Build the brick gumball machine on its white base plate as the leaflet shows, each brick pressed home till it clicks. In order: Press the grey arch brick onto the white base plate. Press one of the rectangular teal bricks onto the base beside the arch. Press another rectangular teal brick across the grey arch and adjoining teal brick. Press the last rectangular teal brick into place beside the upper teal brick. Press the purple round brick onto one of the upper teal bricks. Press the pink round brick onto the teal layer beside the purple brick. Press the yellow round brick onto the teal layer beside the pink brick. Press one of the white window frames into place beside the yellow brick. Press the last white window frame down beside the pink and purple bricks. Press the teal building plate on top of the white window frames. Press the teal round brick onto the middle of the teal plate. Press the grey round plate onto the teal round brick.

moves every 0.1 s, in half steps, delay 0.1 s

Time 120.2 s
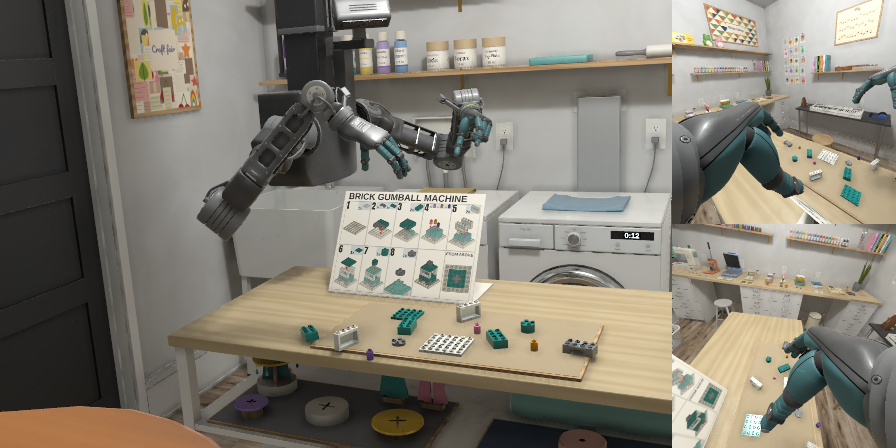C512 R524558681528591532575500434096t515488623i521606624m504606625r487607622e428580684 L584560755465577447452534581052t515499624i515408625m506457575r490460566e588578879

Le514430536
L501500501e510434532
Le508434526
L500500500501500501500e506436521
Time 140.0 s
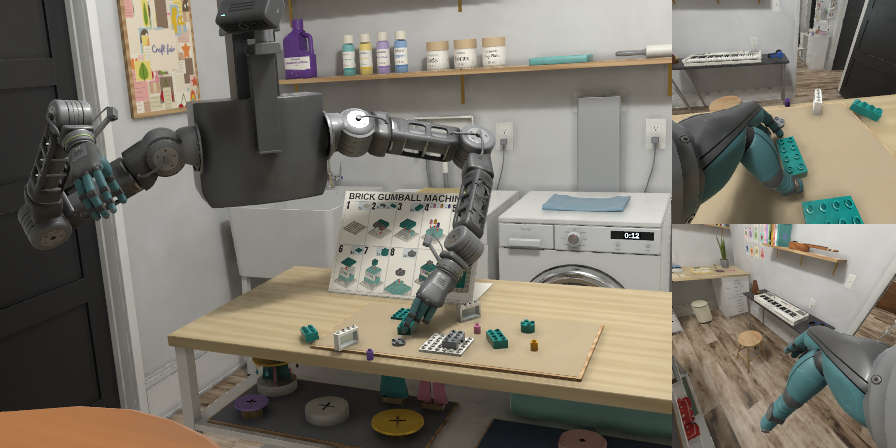C512 R386558618542591503506500400096t515488623i521606624m504606625r487607622e320579688 L533650669451586516531500595051t515498624i515408626m506457574r490460566e587561757

hold
hold
hold
Lt500488500i500510500
hold
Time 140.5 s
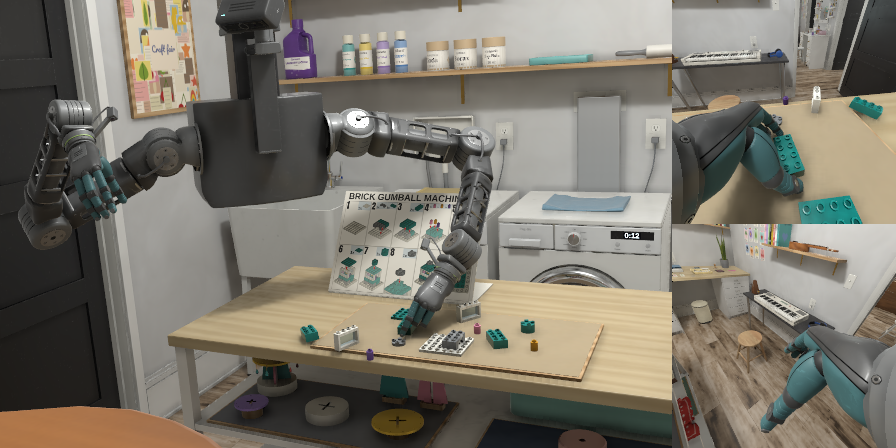C512 R386558618542591503506500400096t515488623i521606624m504606625r487607622e320579688 L533652669451586516531500595051t515498624i515408626m506457574r490460566e587562756

Lt500489500i500509500
Lt499500500i500499500
Lt500495500i500505500m500500499r500500499
Lt501489499i501512499m500500497r500500497
L503492497t501487499i501514499
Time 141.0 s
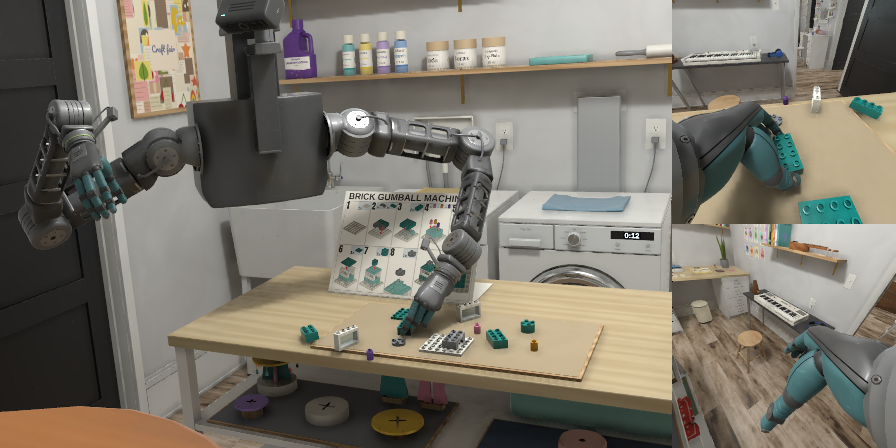C512 R386558618542591503506500400096t515488623i521606624m504606625r487607622e320579688 L533652669451586516531500595039t515490625i515415626m506457573r490460565e587562756

L506478492500502500500t501485499i501515499m500500497r500500497
L515464472500506500500m500500497r500500497
L532460446500510500500m500500497
L544464424500512500500m500500497r500500497e501512448
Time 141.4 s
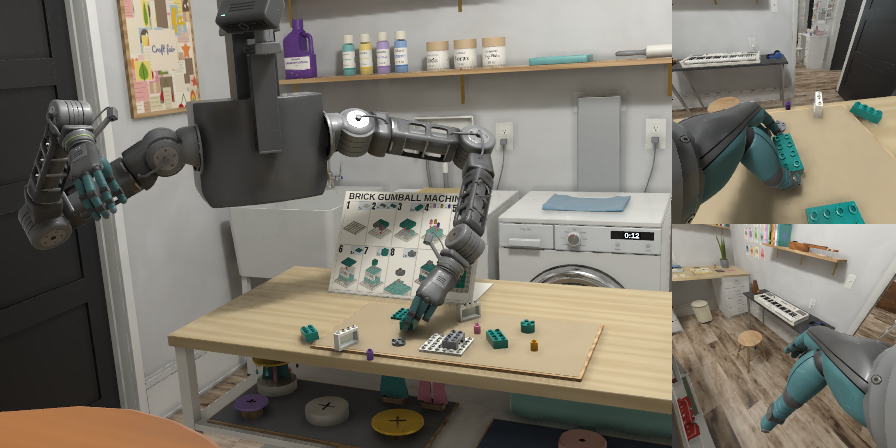C512 R386558618542591503506500400096t515488623i521606624m504606625r487607622e320579688 L535647666451586517533500594038t515489625i515416626m506457569r490460561e587561756

L550470413500512500500
L547478415500512500500t501485498m500500497r500499497
L541488427500512500500
L532500446500510500500m500500497
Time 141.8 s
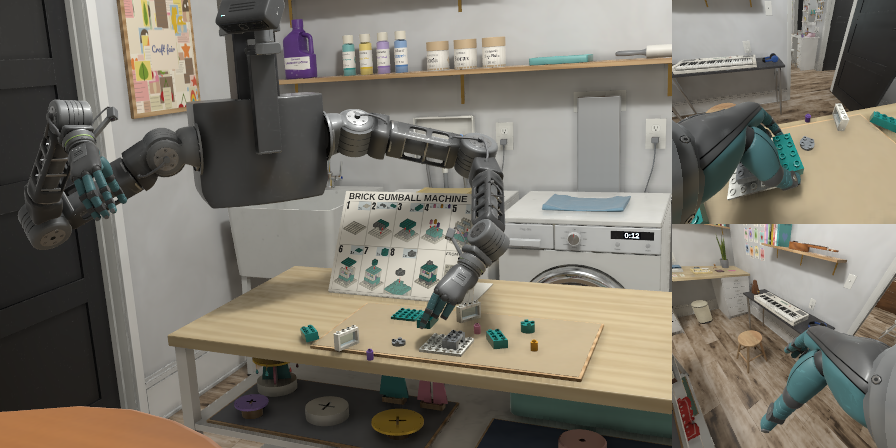C512 R386558618542591503506500400096t515488623i521606624m504606625r487607622e320579688 L544641649453585521541500591038t515489625i515416626m506457566r490459558e587564744

L521508464500508500500m500499498r500499499
L512512481
hold
Lm500499499r500499499
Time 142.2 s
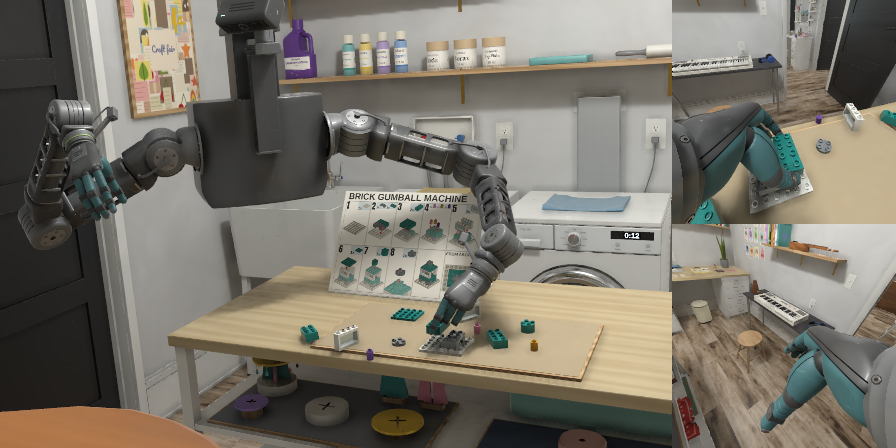C512 R386558618542591503506500400096t515488623i521606624m504606625r487607622e320579688 L548642643454585524545500589039t515489624i515416626m506456563r490458557e585568735

hold
hold
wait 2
L500508500
L500514500
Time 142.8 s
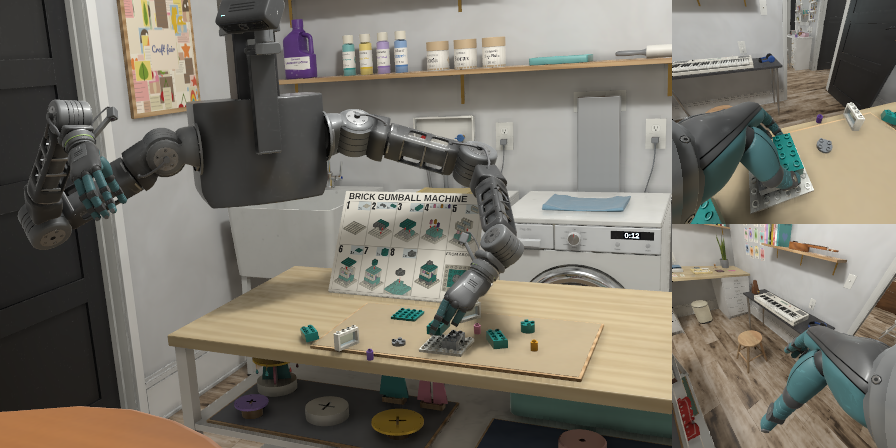C512 R386558618542591503506500400096t515488623i521606624m504606625r487607622e320579688 L548643643454585523545500589039t515489624i515416626m506455563r490457556e585569735

L500520500499498499500
L501520499
L501518499
L500516497500498500500
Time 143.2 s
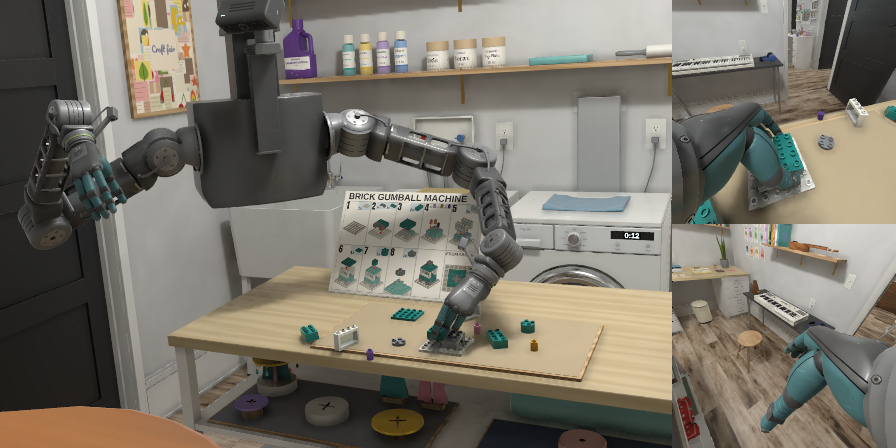C512 R386558618542591503506500400096t515488623i521606624m504606625r487607622e320579688 L548646643454586523544500590039t515489624i515416626m506455563r490457556e584570735

L500512497
L501510499
L503506500
L501504501
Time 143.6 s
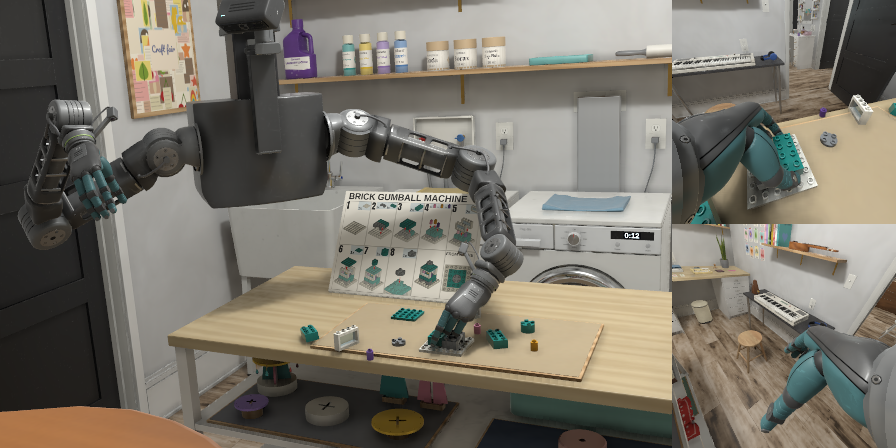C512 R386558618542591503506500400096t515488623i521606624m504606625r487607622e320579688 L548649642454586522544500590039t515489624i515416626m506455563r490457556e583571734

hold
L500502503
hold
L499502501
hold
L497502500
L499502499
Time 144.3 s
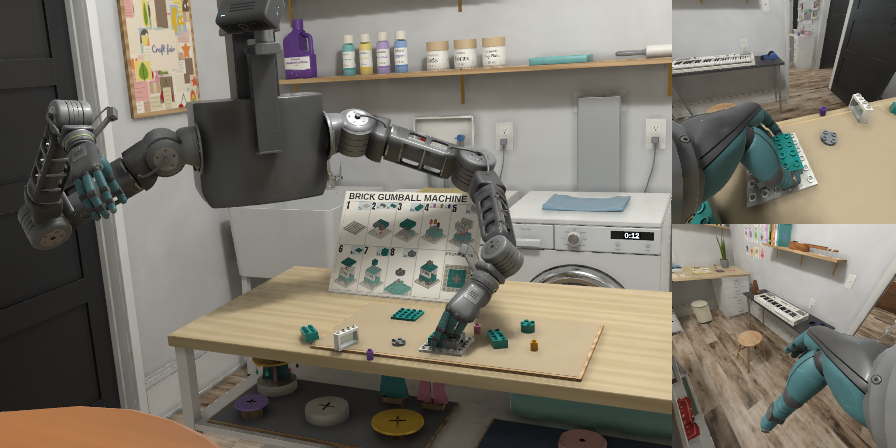C512 R386558618542591503506500400096t515488623i521606624m504606625r487607622e320579688 L548649643454586522544500590039t515489624i515416626m506455563r490457556e583572734

hold
L500502497
L501502499
hold
L501502501
L500504503
hold
hold
L500500500
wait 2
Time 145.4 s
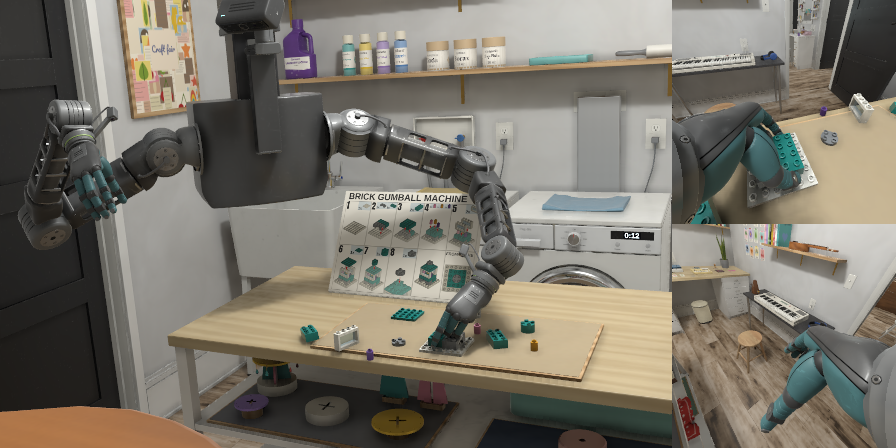C512 R386558618542591503506500400096t515488623i521606624m504606625r487607622e320579688 L548649642454586522544500590039t516489624i515416626m506455563r490457556e583572734

hold
Lt499491500i500509500
L500502503t500499500i500502500
L500504503t500502500i500498500
Lt500504500i500496500
Lt500505500i500496500
hold
L499500501
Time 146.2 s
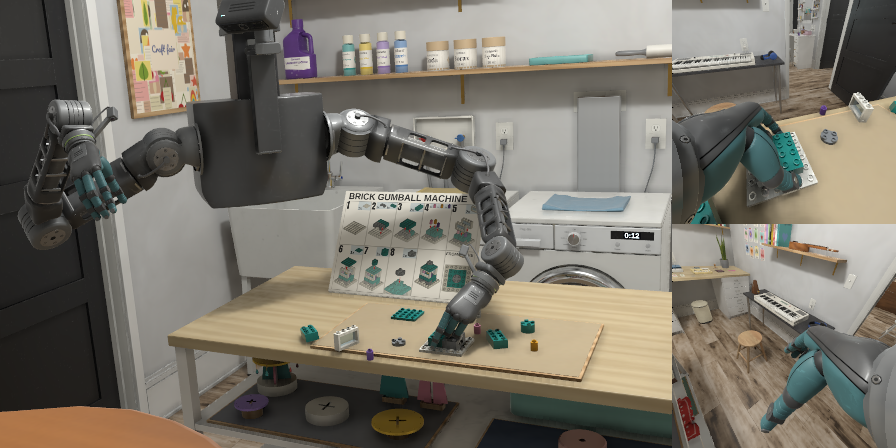C512 R386558618542591503506500400096t515488623i521606624m504606625r487607622e320579688 L548650643454586522544500590045t516493624i515412626m506455563r490457556e583572734

hold
L499496501500500497500
L499482499499500490500
L500468503496500484500
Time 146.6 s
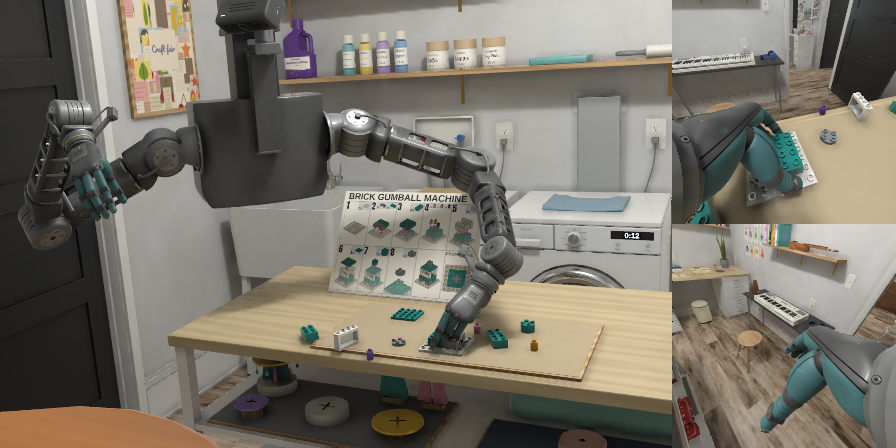C512 R386558618542591503506500400096t515488623i521606624m504606625r487607622e320579688 L548650643454586522544500590048t516495624i515410626m506455563r490457556e583572735

L504462516495500477500t500501500i500501500m500501505r500502504
L510468532497500476500t499501500m500502507r500503506
L514480542497500476500m500502507r500502508
L515494540497502479500m500500506
